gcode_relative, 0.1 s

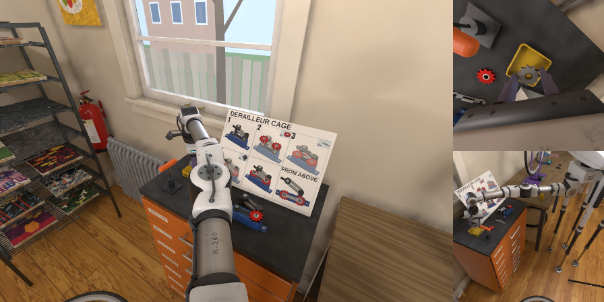R 989 25 73, 13 1 -99, 99 7 13, 44. Base. Head -8 33. Camera 258 -12 595, 83 -12 -55, -14 -99 0

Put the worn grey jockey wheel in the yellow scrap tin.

G91 G1 X0.1 Y0.2 Z-2.0 A0.1 B-0.1 C0.0 S34.2
